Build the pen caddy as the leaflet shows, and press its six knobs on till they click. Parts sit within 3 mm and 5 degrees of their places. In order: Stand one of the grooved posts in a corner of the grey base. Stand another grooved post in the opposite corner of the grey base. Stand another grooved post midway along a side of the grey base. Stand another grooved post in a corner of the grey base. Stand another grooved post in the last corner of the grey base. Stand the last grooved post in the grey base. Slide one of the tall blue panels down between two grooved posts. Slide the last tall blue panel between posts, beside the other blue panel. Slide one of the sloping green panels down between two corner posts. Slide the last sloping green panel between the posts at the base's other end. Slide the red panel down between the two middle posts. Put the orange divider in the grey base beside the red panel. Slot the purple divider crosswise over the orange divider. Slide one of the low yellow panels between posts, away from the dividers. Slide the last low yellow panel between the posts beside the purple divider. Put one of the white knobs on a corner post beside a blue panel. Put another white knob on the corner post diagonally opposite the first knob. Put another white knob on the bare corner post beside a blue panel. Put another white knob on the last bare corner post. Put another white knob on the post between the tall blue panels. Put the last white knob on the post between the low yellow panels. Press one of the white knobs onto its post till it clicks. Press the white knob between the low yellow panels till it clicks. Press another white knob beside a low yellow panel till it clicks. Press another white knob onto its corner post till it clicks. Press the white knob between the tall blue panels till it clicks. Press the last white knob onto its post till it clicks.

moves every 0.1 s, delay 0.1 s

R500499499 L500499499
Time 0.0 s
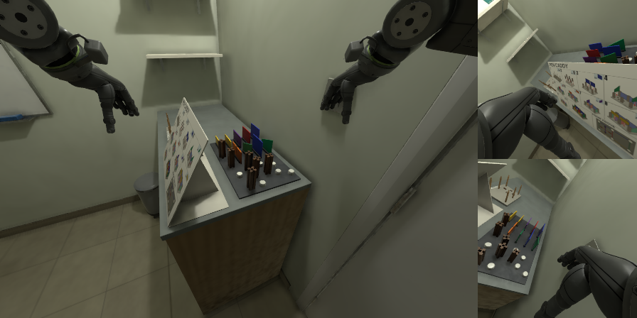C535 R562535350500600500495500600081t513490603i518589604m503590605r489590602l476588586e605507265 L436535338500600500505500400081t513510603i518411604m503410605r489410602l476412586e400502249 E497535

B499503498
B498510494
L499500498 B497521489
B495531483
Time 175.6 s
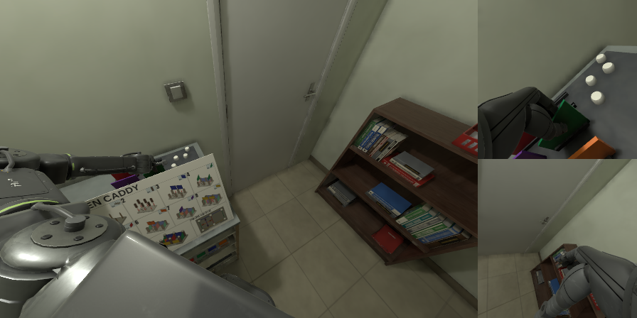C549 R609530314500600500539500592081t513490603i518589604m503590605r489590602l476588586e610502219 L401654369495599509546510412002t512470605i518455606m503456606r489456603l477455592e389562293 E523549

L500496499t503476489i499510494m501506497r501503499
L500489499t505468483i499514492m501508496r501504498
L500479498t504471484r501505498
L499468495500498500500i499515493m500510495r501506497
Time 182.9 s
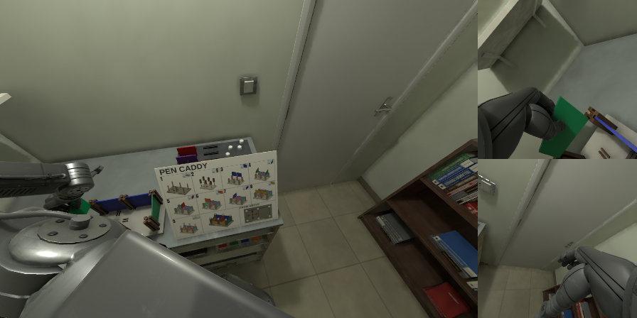C548 R609530314500600500539500592081t513490603i518589604m503590605r489590602l476588586e610502219 L363630310486599490599514498000t512466603i517455605m503457605r489459602l476459592e383532266 E523549

L501503496507500501500
L501502495
L501501496504500501500
Lt498475487m501510494r501503499
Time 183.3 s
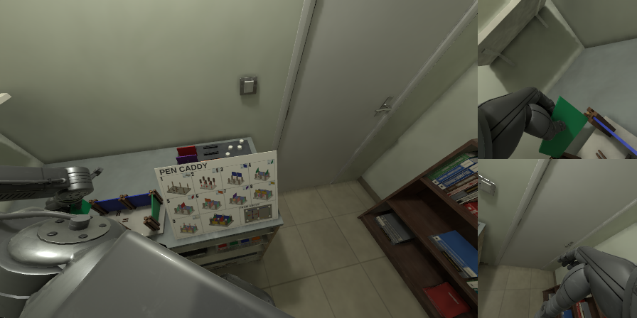C548 R609530314500600500539500592081t513490603i518589604m503590605r489590602l476588586e610502219 L363631309485599496599515499000t512466603i517455605m503457605r489459602l476459592e382532266 E523549

hold
hold
hold
L501509498t497477489i500516492r500502499
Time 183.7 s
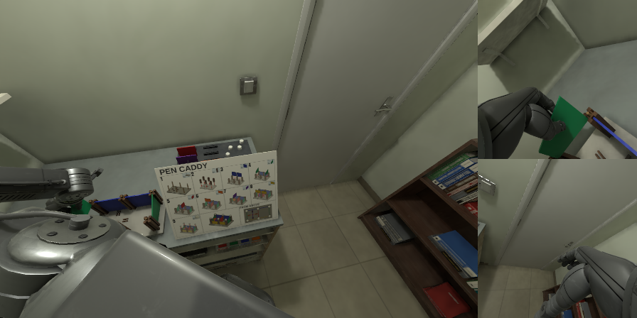C548 R609530314500600500539500592081t513490603i518589604m503590605r489590602l476588586e610502219 L363631309484599497599516499000t512466603i517455605m501457605r490459602l476459592e382532266 E523549

L500520497500501500500t496480490i500515493
L500531498t496481491i500514493m503508495
L500537499t496482492i501514494
L500539498t496483493
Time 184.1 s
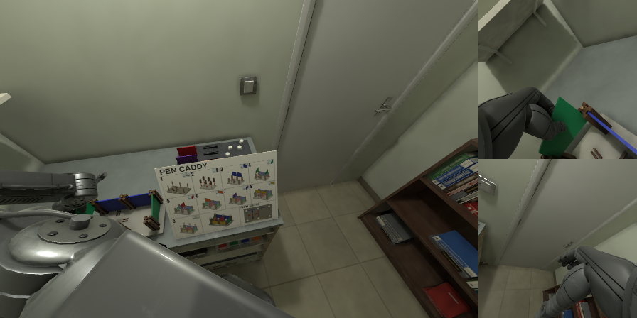C548 R609530314500600500539500592081t513490603i518589604m503590605r489590602l476588586e610502219 L363638309484599497599516498000t511467604i515455605m503457605r489459602l476459592e382535269 E523549

L500538498t496484493i501513494m501507496r501501500
L500531498i496509496m500505497
L501523498
L501514498
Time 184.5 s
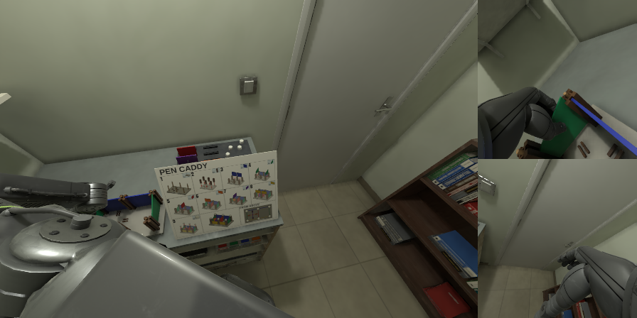C548 R609530314500600500539500592081t513490603i518589604m503590605r489590602l476588586e610502219 L363650309484599497599515498000t511468604i519455605m504457605r490459602l476459592e382543276 E523549

Lt497484493i499511495
hold
Lt498484494
hold
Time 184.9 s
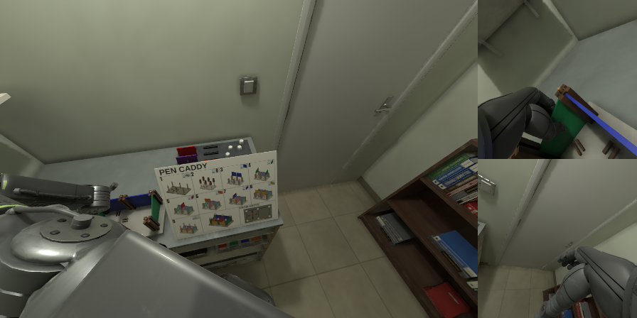C549 R609530314500600500539500592081t513490603i518589604m503590605r489590602l476588586e610502219 L363652309484599497599516498000t511467604i518454605m504457605r490459602l476459592e382546278 E523549

hold
L500499498t499492497i499506498m500503499
Lt500500499i499500500m500501500r500501500
Lt500501500i500499500m500499500r500499500l500499500
Lt499502500i500498500m500498500r500498500l500498500
Lt499502500i501498500m500497500r500497500l500497500
L501497499t499502500i500497500m500497500r500496500l500496500
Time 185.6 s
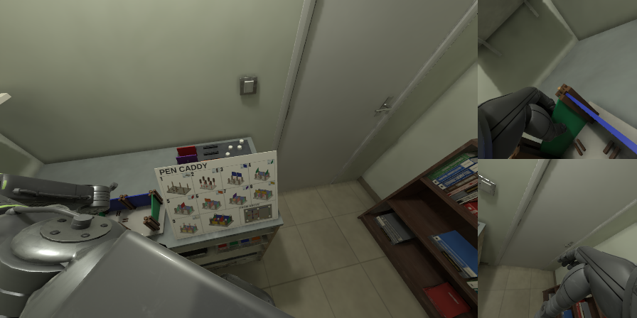C548 R609530314500600500539500592081t513490603i518589604m503590605r489590602l476588586e610502219 L363652309484599497599516498003t511470604i518453606m504455605r490458602l476458592e382546278 E523549

L501488499t500508500i500492500m500490500r500489500l500489500
L501476500t501506500r500491499l500487500
L502461501500501500500t502505500i499495500r500491500l500490500
L504453506500503500500r500495500l501494500
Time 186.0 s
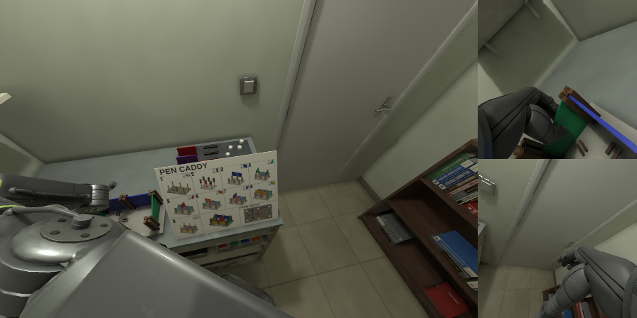C549 R609530314500600500539500592081t513490603i518589604m503590605r489590602l476588586e610502219 L363649309484599497599516498016t511475604i518446605m504447605r490449602l476449592e382544276 E523549

L512458520501508500500
L521470535501514499500
L529484550500520499500
L532493558500523499500
